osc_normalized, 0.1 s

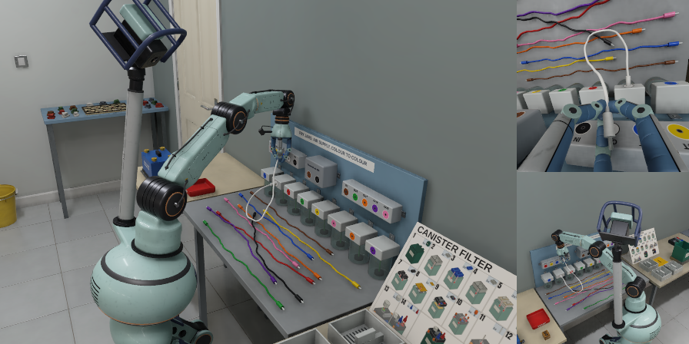R 545 224 237, -13 -15 -98, 62 76 -20, 0, tips 0 0 144, 4 10 143, -7 4 149. Base. Camera -397 -1257 871, 46 81 -37, 87 -49 0

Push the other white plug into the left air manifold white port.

[0.005, 0.000, -0.003, -0.002, -0.042, 0.000, 0.64, 0.000, 0.018, -0.014, -0.018, -0.015, -0.022, 0.017, -0.009, -0.032, 0.000, 0.000, 0.000]
